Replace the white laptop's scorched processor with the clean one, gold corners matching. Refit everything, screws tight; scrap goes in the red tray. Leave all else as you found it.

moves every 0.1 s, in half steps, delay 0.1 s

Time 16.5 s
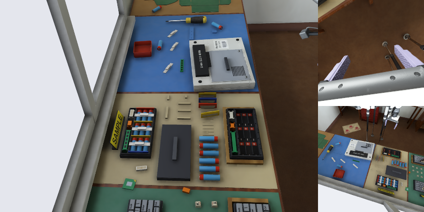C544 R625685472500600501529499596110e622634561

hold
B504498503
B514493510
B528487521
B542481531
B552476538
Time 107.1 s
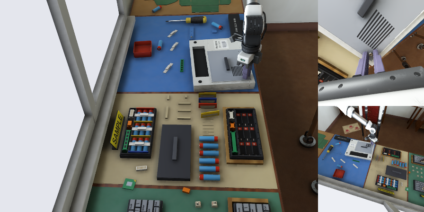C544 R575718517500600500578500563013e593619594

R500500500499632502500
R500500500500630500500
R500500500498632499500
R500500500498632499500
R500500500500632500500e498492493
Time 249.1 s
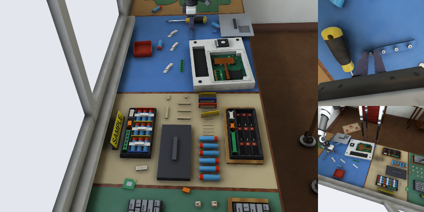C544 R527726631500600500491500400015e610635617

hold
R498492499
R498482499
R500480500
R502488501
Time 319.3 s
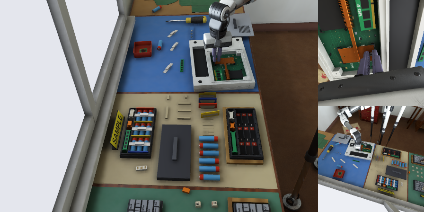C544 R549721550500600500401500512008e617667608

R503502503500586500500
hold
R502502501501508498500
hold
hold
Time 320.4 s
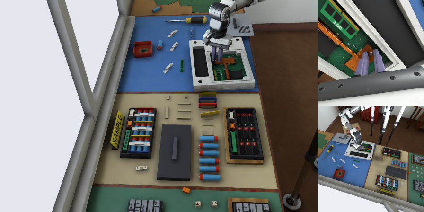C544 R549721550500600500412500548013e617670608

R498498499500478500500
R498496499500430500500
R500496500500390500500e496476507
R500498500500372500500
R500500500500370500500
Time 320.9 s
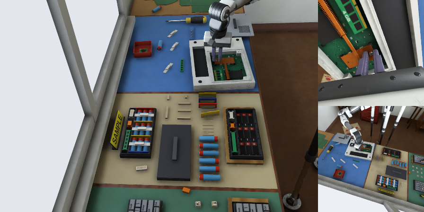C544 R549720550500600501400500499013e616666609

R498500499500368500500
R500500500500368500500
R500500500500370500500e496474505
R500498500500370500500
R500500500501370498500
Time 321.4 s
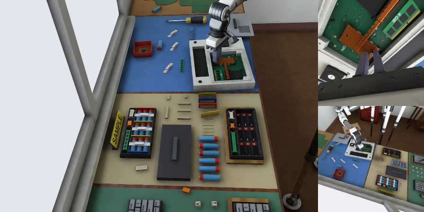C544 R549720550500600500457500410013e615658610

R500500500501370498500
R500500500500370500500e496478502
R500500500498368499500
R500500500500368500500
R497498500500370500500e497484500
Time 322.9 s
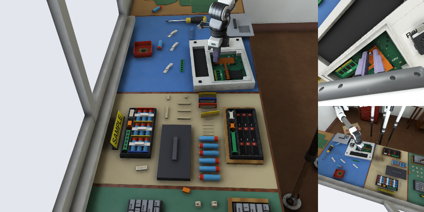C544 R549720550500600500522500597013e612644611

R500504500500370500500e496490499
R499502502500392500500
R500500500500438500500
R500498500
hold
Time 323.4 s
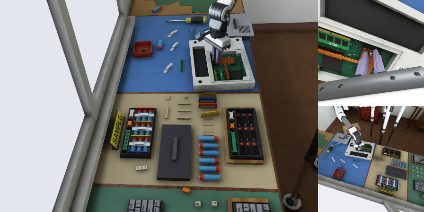C544 R549721550500600500443500582013e612642611

hold
R500500500500500500487
hold
hold
hold
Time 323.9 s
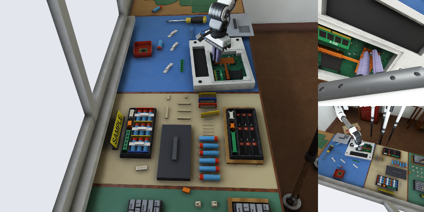C544 R549721550500600500443500582008e612642611

R500500500502506501500
R500500500500546500500
R500500500500592500500
R500500500500622500500
R500500500500630500500e503516500
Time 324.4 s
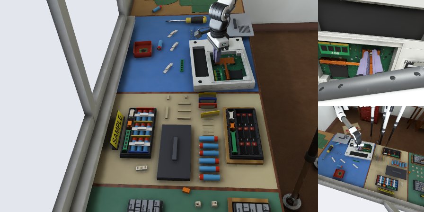C544 R549721550500600500490500600008e612643611

R500500500500632500500
R500500500499632502500
R500500500499630502500
R500500500499630502500
R502500501500630500500
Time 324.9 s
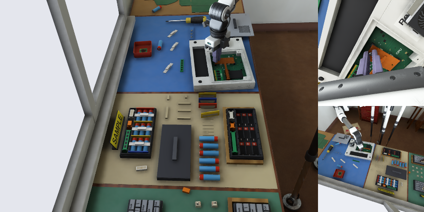C544 R549721550500600501585500552008e613647611

R502500501500632500500
R502500501499632502500
R502500501499632502500
R502500501500630500500
R502500501498630499500
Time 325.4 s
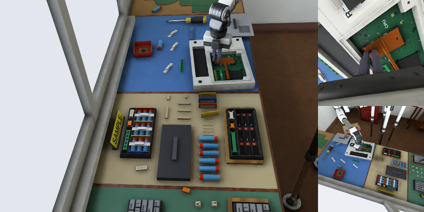C544 R549721550500600500584501445008e614651611

R502500501500630500500e504526501
R502500501500632500500
R502500501500632500500
R502502501500630500500
R502502501500630500500e507528498
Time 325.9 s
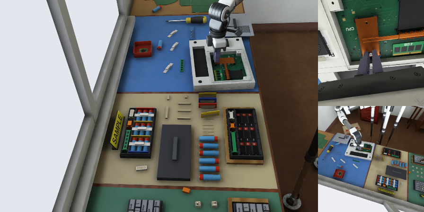C544 R549721550500600500487500401008e615657610

R502502501500630500500
R502502501500632500500
R502502501500632500500e508536494
R502502501500632500500
R502502501500630500500
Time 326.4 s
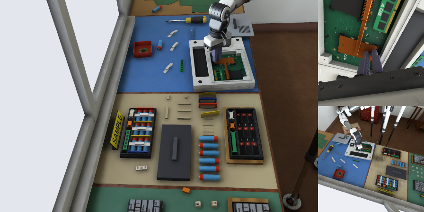C544 R549721550500600501405500468008e616665609

R502502501500630500500
R503502503500626500500
R503502503500586500500
R502502501500538500500
hold
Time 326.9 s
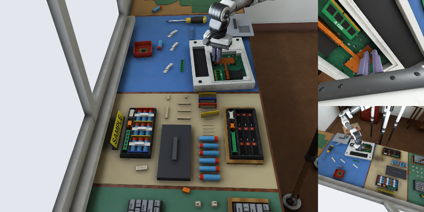C544 R549721550499600500412499548008e617671607

hold
R500500500500500500500
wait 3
R500500500500500500510
R500500500500500500505
hold
hold
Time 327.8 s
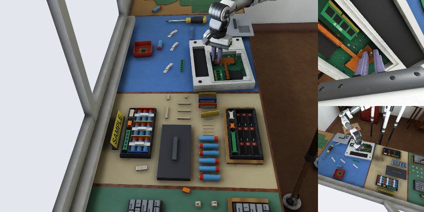C544 R549721550499600500413499549018e617671607

hold
hold
R500500500500498500500
R502500501501464498500
R502498501501416498500
R502498501500380500500
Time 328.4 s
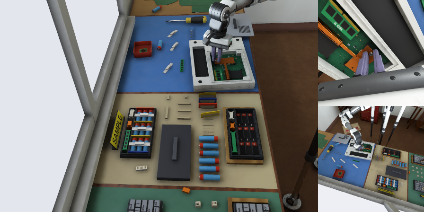C544 R549721550500600501406500535013e617669608

R500498500500370500500
R500500500500370500500e496470507
R498498499500370500500
R500500500500370500500
R500500500500368500500e495474503
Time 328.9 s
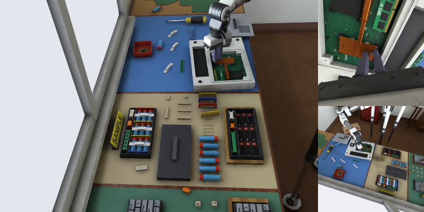C544 R549720550500600500426500432013e615660610

R500500500500368500500
R500500500500370500500
R500498500501370498500
R500498500501370498500e494480500
R500500500500368500500
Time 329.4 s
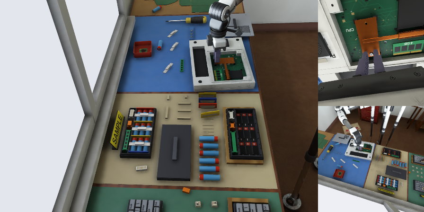C544 R549720550500600501529501404013e614653611

R500500500500370500500
R500500500500370500500
R500500500500370500500
R500500500500368500500e497486500
R500500500500368500500
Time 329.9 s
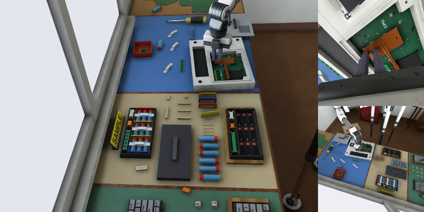C544 R549720550500600500599500484013e613648611

R498500499501370498500
R498498499501370498500
R500500500501370498500e496484499
R500500500500368500500
R500500500500368500500
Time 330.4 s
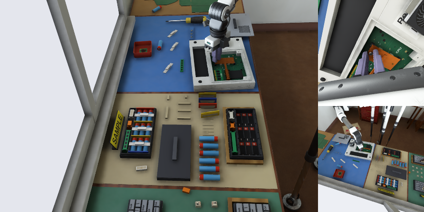C544 R549721550500600501558499582013e612644611

R500498500500370500500e500492500
R500502500501370498500
R500504500501372498500
R500504500500404500500
R500502500500452500500
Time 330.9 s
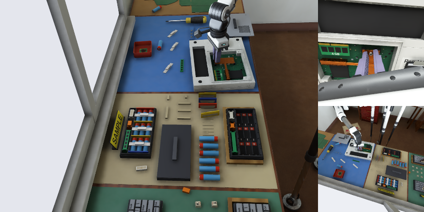C544 R549721550500600501453499588013e612642610

hold
hold
R500500500500502500487
hold
hold
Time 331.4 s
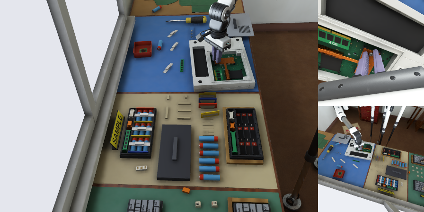C544 R549721550500600500443500582013e611641610

hold
hold
hold
R500500500
R500500500500536500500
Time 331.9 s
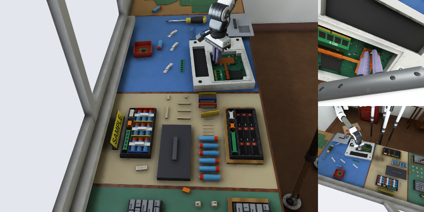C544 R549721550500600500444500583008e611641610

R500500500500584500500
R500500500500618500500
R500500500499628502500e506520502
R500500500499630502500
R500500500499632502500
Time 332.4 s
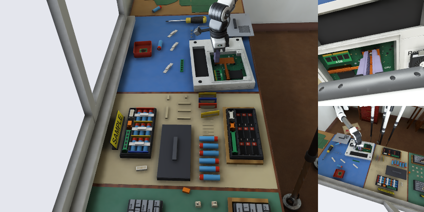C544 R549721550500600500520500598008e612644611

R500500500500632500500
R500500500500630500500
R500500500499630502500
R500500500499630502500
R502500501499630502500
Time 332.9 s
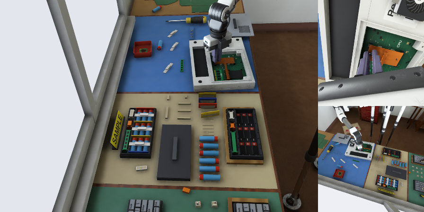C544 R549721550500600501597500525008e613648611

R502500501500630500500
R502500501500632500500e506528500
R502500501500632500500
R502500501499630502500
R502500501499630502500
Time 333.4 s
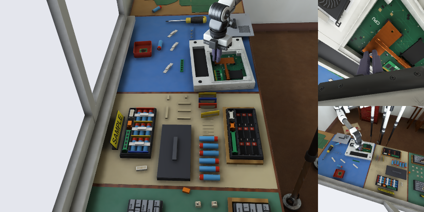C544 R549721550500600501565500424008e614654611

R502500501500630500500
R502500501498632499500
R502500501500632500500
R502500501500632500500
R502500501500630500500
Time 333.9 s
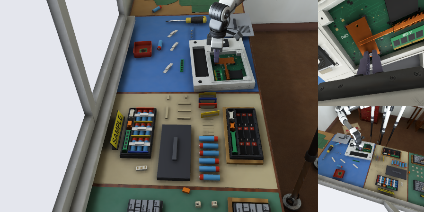C544 R549721550500600500459500409008e615659610

R502500501500630500500e505536494
R502502501498630499500
R502502501498630499500
R502502501500630500500
R503502503501630498500
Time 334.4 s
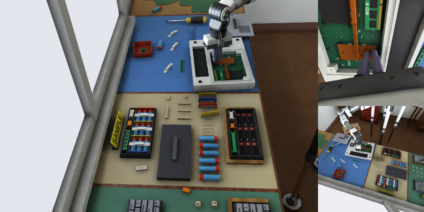C544 R549721550500600500400500496008e617668608

R503502503501596498500
R503502503500548500500
hold
hold
R500500500500500500500
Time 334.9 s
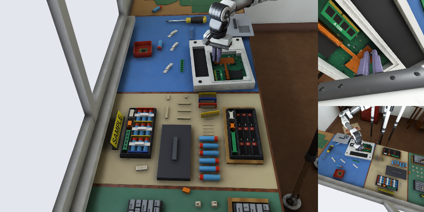C544 R549721550499600500413499549008e618671607

hold
hold
hold
hold
R500500500500500500510
R500500500500500500505
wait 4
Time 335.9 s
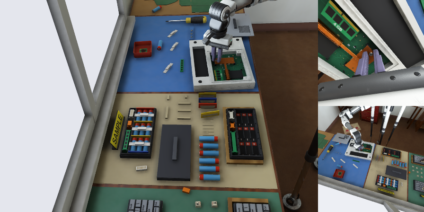C544 R549721550499600500413499549013e618671607

R502500501501472498500
R502498501501424498500
R502496501501386498500
R500498500500372500500
R500500500500370500500e495470506
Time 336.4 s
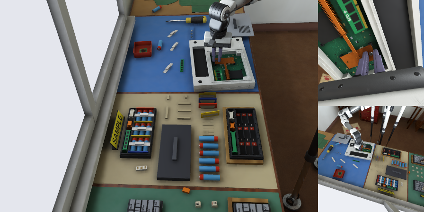C544 R549720550500600500400500497013e616665609

R500500500500368500500
R500498500500368500500
R500500500500370500500
R498500499500370500500e495476503
R500500500500370500500
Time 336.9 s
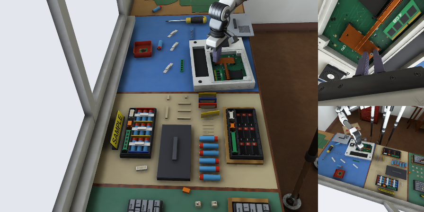C544 R549721550500600500459500409013e615657610

R500498500500368500500
R500498500500368500500
R500500500500370500500e494478500
R500500500500370500500
R500500500500370500500
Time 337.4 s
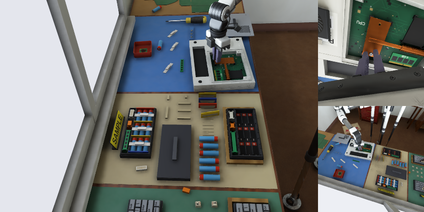C544 R549721550500600500564500423013e614651611

R500500500500370500500e496482499
R500500500500370500500
R500500500500368500500
R500500500501368498500e496488499
R498500499501370498500
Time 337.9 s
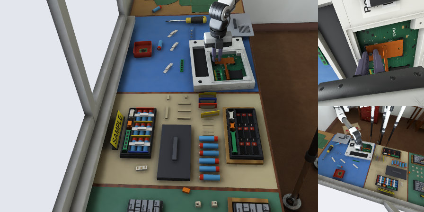C544 R549720550500600500597500525013e613647611

R500500500500370500500
R500500500500370500500
R500500500500370500500
R498500499500368500500e496488499
R499500502500368500500
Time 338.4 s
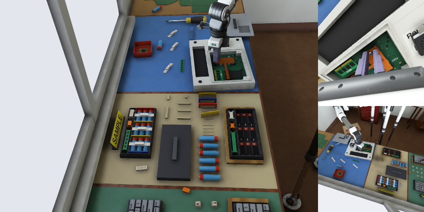C544 R549721550500600500521500598013e612643611

R500502500500370500500
R500500500502396501500
R501504498501444498500
hold
R500500500500498500500
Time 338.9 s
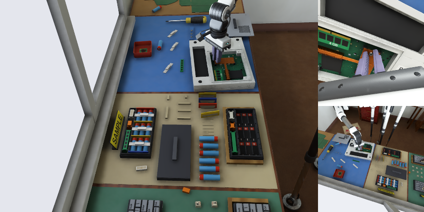C544 R549721550500600500443500582013e611641610

hold
hold
R499500502500502500487
hold
R500500500
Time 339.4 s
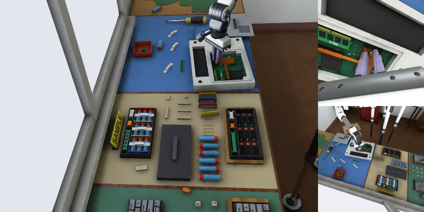C544 R549721550500600500443500582013e612641610

hold
R500500500500508500500
R500500500500550500500
R500500500500596500500
R500500500500624500500
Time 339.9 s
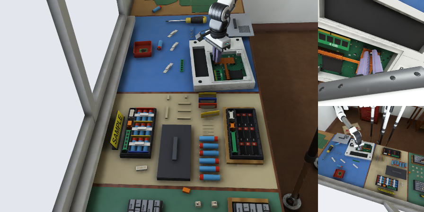C544 R549721550500600500462500592008e612642610

R500500500500628500500
R500500500499630502500
R500500500499630502500
R500500500499630502500
R500500500500630500500
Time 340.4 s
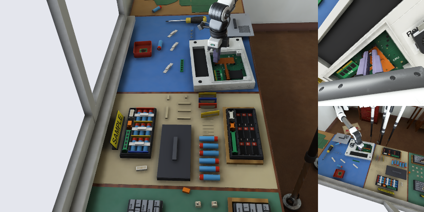C544 R549721550500600500565500576008e612643611

R500500500500632500500
R500500500500632500500
R500500500499630502500e507524504
R500500500499630502500
R500500500499630502500
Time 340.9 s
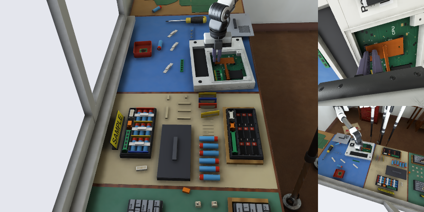C544 R549721550500600500597500474008e613647611

R502500501500630500500
R502500501500632500500
R502500501500632500500
R500500500500630500500
R502500501500630500500e503522500
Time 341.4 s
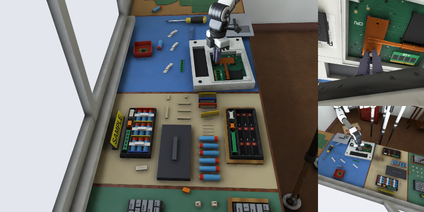C544 R549721550500600500519500402008e613650611

R502500501500630500500
R502500501500632500500
R502500501500632500500
R502500501500630500500
R502500501500630500500e507526498
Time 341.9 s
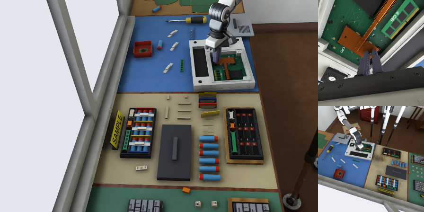C544 R549721550500600500420500440007e614655611

R502500501500630500500
R502500501500632500500
R502500501500624500500
R502500501500582500500
R502500501500534500500
